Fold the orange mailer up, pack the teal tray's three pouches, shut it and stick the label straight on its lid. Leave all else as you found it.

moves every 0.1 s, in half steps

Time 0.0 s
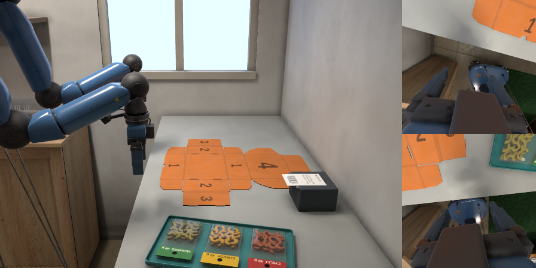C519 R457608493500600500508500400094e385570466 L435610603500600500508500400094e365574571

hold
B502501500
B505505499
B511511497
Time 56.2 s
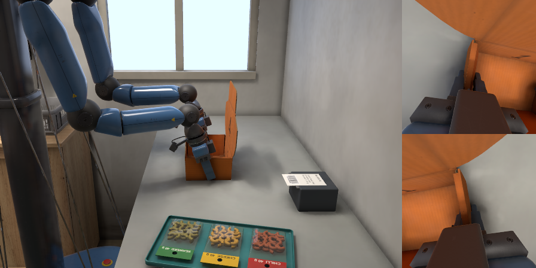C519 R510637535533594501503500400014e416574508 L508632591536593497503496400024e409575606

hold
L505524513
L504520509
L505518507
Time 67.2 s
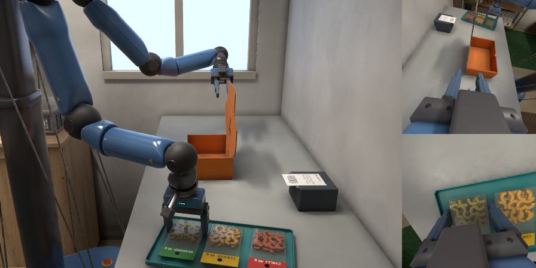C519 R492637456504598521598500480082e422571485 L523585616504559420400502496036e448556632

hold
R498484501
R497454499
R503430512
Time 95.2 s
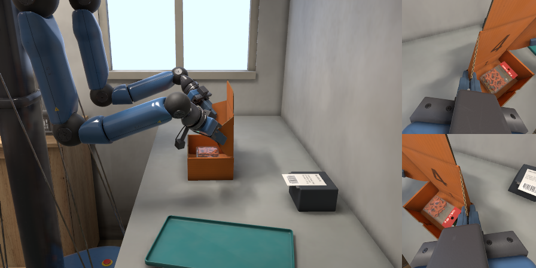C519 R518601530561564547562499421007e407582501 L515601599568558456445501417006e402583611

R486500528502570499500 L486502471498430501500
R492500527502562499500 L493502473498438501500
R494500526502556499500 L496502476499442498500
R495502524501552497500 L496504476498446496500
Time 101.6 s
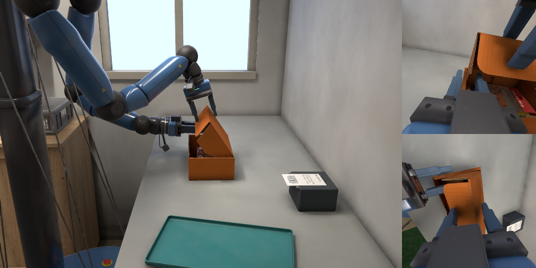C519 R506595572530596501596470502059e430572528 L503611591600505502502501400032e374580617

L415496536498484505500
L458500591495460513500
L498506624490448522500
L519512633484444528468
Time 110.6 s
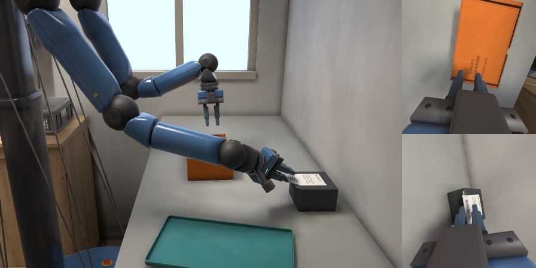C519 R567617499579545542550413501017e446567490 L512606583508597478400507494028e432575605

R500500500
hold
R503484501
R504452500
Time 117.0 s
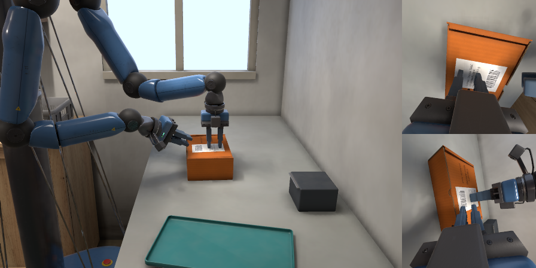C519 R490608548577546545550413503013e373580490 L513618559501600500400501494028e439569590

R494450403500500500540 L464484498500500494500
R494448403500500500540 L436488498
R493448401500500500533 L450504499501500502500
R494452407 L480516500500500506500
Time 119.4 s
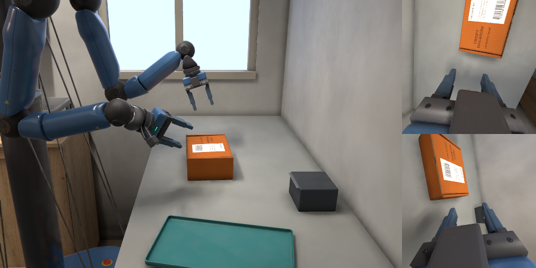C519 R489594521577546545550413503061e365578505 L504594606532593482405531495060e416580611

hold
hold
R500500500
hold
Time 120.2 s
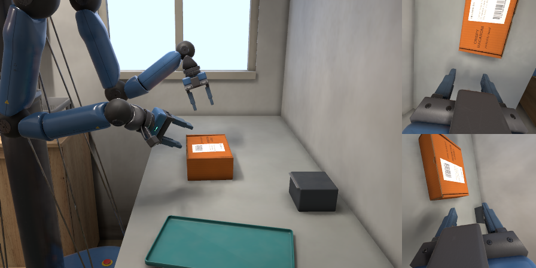C519 R489594521577546545550413503061e365578505 L504594606532593482405531495060e416580611

done
